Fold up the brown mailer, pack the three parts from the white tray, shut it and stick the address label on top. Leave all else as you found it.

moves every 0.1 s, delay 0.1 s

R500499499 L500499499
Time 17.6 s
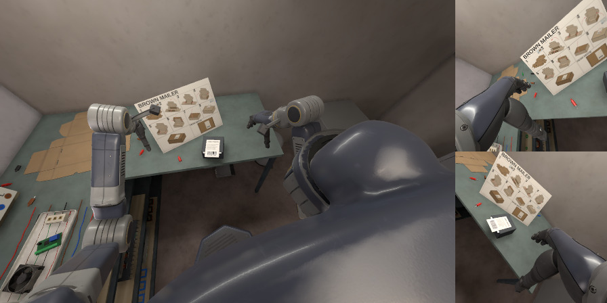C557 R530619346500600500450500586096t515488623i521606624m504606625r487607622l472604602e567626280 L418619343500600500551500414096t515512623i521394624m504394625r487393622l472396602e422615259 E469557

Lm500502500
Li498500500m500519499r500511501l500502501
Li496500500m500544485r500542494l502524507
Li495500500m501556462r502564467l506554496
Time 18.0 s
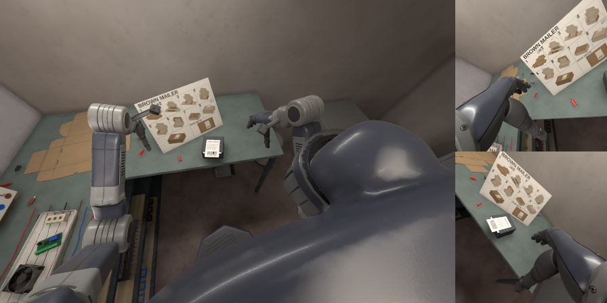C557 R531619346500600500450500586096t515488623i521606624m504606625r487607622l472604602e567626280 L418619343500600500551500414096t515512623i520394624m504405625r487399622l472397603e422614259 E469557

Li496500500m502543456r503553448l507562468
Lm502520467r502526452l504540454
Lm501505486l502514464
Lm501502493r500500492
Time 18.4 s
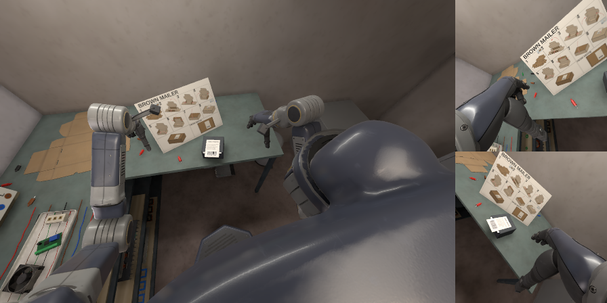C557 R531619346500600500450500586096t515488623i521606624m504606625r487607622l472604602e567626280 L418619343500600500551500414072t515512623i516395624m506456580r490460571l478462570e422614259 E469557

Lm500500495l501500497
Rm500498500 Lr500499499l501500498
Ri498500500m500481499r500489501l500498501 Ll501500498
Ri496500500m500456485r500458494l502476507
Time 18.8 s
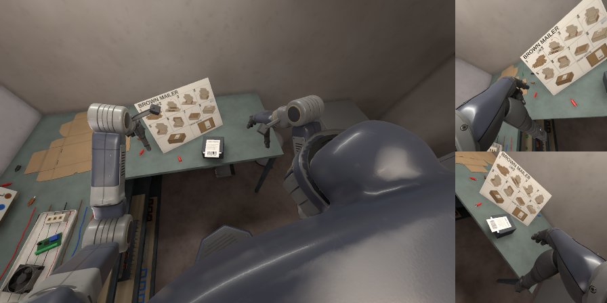C557 R531619346500600500450500586096t515488623i521606624m504605625r487607622l472604602e567626280 L418619343500600500551500414072t515512623i515395624m506456574r490460567l479462563e422614259 E469557

Ri495500500m502444462r502436467l506446496 Ll500500498
Ri496500500m502457456r503447447l507438468
Rm502480467r502475452l504460454
Rl502486464 Ll500499499
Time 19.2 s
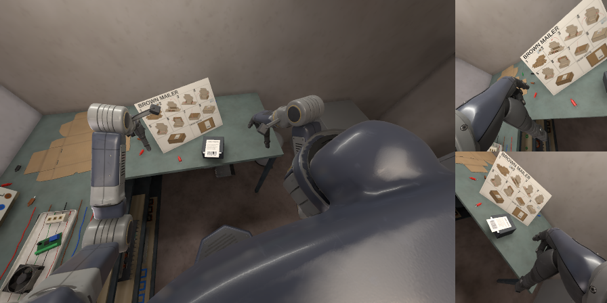C557 R531619346500600500450500586073t515488623i516605624m506546586r490540582l478542588e567626280 L418619343500600500551500414072t515512623i515395624m506456574r490460566l479462561e422614259 E469557

Rm500498493r500500493
Rt500501500i500497501m500500495r500500497l501501493 Lt500499500i500503501
Rt500509501i500486501 L494503487501505500500t500491502i500514502
Rt500512501i500484499 L484508469502512500500t500489501i500516499
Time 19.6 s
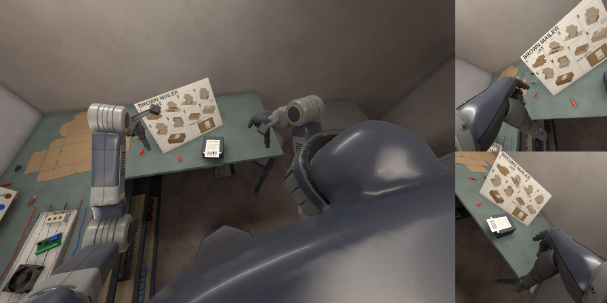C557 R531619346500600500450500586070t515489623i515604624m506543575r490540567l479539561e567626280 L418619343500600500549500413070t515511623i515396624m506456574r490460566l478461560e422614259 E469557

Rt500514500i500486496l500500499 L477511457503516500500t500486500i500514496
R499499497t500512494i500488485 L476511454504517500500t500488495i500511487
Rt500513487i500490484 L477512455503518500500t499489490i500510484
Rt501512484i500497493 L478512456503518500500t500488483i499504492
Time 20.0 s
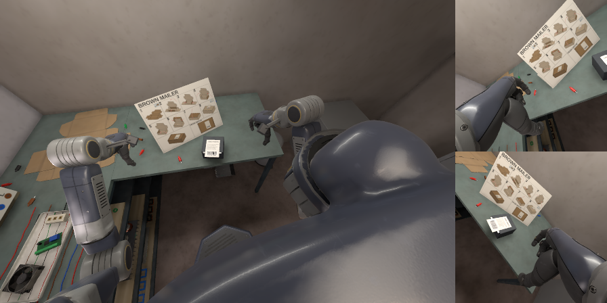C557 R531619346500600500450500586042t515506622i516582616m506544574r490540566l478539559e568626280 L408624325500600505527505404043t515495622i516417617m506456574r490460566l478461560e422624242 E469557

Rt500505491i500498495 L478512457503517500500t500492489i500502495
Rt499502497i500499499 L478512457502517500500t500492498i501506498m500500499r500500498l501500499
Rt499503500i500495497m500500499r500500499l501500499 L477512457502518501500t500499498i501502497m500500501r500500499l501500500
Rt500501499i500501500m501500500r500500501l501500500 L477512456503518501500t500497499i500503500m500500499l500500499
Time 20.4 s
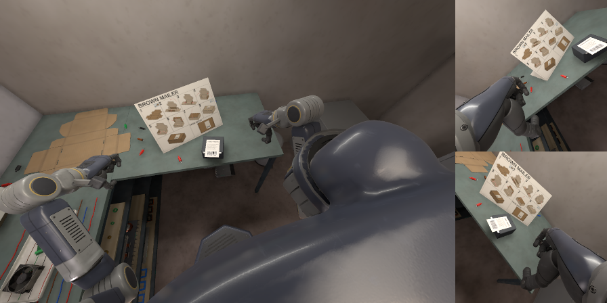C557 R530619346500600500450500586032t515514610i516578609m506544574r490540566l478539559e567626280 L398629307502600509501509400029t515484611i516423609m506456574r490459566l479461560e427629228 E469557

Rt500503500i500497500m500500499r500500499 L477512456503518500500t501490494i501507497m500500497r500500497l500500498
Rt501506499i501495499m500500497r500500497l500500498 L477512457502518500500t500501498i500498499m501500500r500500501l500500501
Rt500508499i501492498r500500497 L477512457502518500500m500500501l500500501
Rt501508496i501494497m500500497r500500497l501500497 L477512457503518500500r500500502
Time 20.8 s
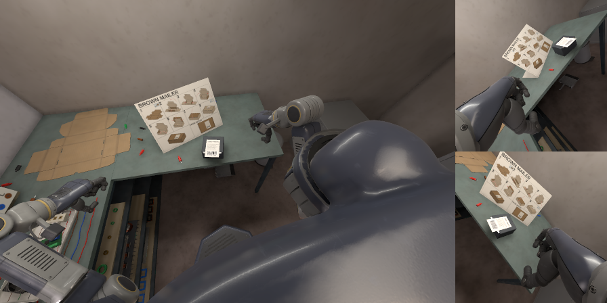C557 R530619346500600500450500586025t516519609i516574608m506544572r490540564l479539558e567626280 L388635288505599513474514404023t516480607i516426607m507457573r490460565l479461559e428630222 E469557

Rt500495498i499506500m500500503r500500502l500500502 L484509468502513501500t500503500
Rt500493499r500500502l500500502 L493503486
Rr500501503 L499500497499501500500
Rr500500502l500500501
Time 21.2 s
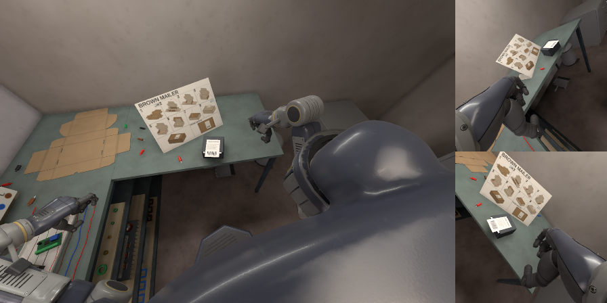C557 R531619346500600500450500586028t516517607i516577607m506544574r490540565l478539559e568626280 L382638277506599515460516410030t516484607i516421607m506456574r490460566l478461560e425629221 E469557

Rr500500501
hold
hold
R501499498
R501499498
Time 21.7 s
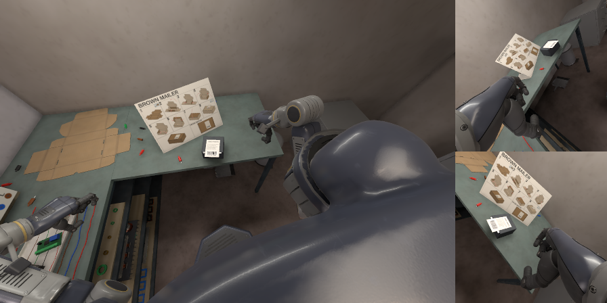C557 R530619346500600500450500586030t516516607i516579608m506544574r490540566l478539559e567626280 L382638277507599514460516410030t516484607i516421607m506456574r490460566l478461560e424629221 E469557

hold
hold
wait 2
R500500501
R499501505
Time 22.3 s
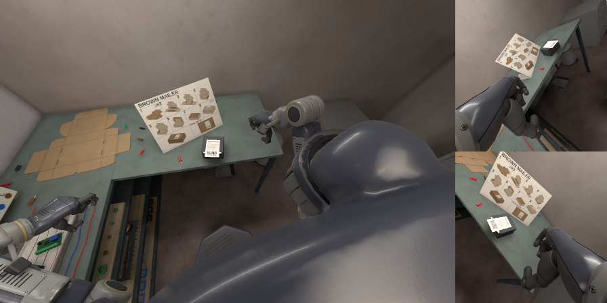C557 R531619346500600500450500586030t516516607i516579608m506544574r490540566l478539559e567626280 L382638277507599514460516410030t516484607i516421607m506456574r490460566l478461560e424629221 E469557

R497501508501499500500e499499506
R496501510e497500508
R495502512501498500500e497499510
R493502514e497499511
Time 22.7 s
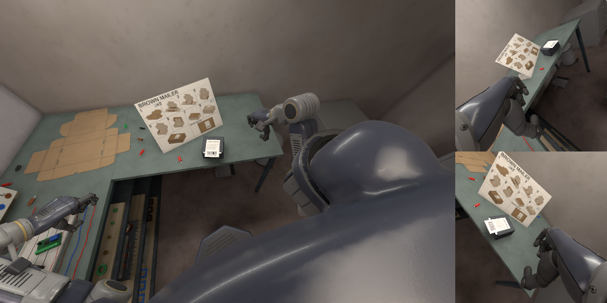C557 R529620350500600500449500586030t516516607i516579608m506544574r490540566l478539559e567626283 L382638277507599514460516410030t516484607i516421607m506456574r490460566l478461560e424629221 E469557

R491503517501498500500e496498513
R490503519501497500500e495498514
R487503521501497501500e494498516
R484503522502497501500e492498517
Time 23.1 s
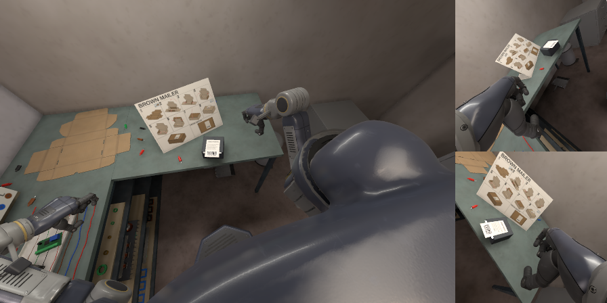C557 R525622359500600501445499584030t516516607i516579608m506544574r490540566l478539559e566625289 L382638277507599514460516410030t516484607i516421607m506456574r490460566l478461560e424629221 E469557

R481504523502497501500e490498517
R478504524502497501500e487498518
R475504524502496501500e485498519
R471505524502496501500e482497519
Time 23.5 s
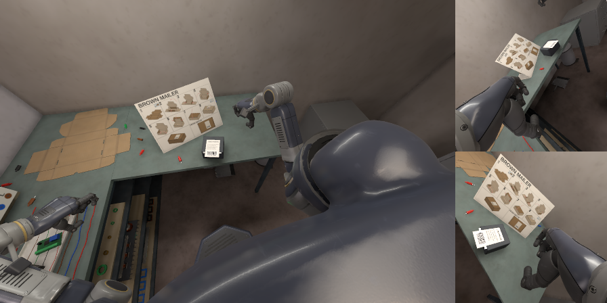C557 R515623370498600503441497581030t516516607i516579608m506544574r490540566l478539559e562624297 L382638277507599514460516410030t516484607i516421607m506456574r490460566l478461560e424629221 E469557

R467505523502496501500e480497518
R462506521502495501500e477497517
R458507518502494501500e474497516
R455507515502494502500e472496514
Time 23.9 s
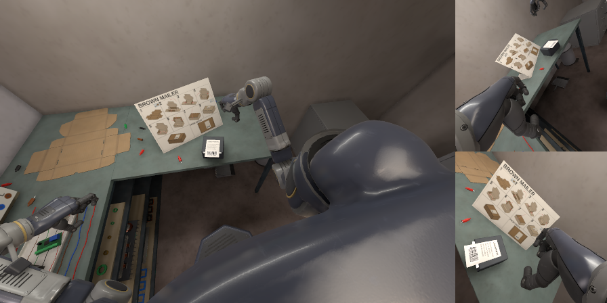C557 R500626380497600505435494576030t516516607i516579608m506544574r490540566l478539559e553622305 L382638277507599514460516410030t516484607i516421607m506456574r490460566l478461560e424629220 E469557

R451508512501494502500e470496512
R448509508501493502500e468496510
R445510502500493502500e466496507
R444509498500494502500e465495505
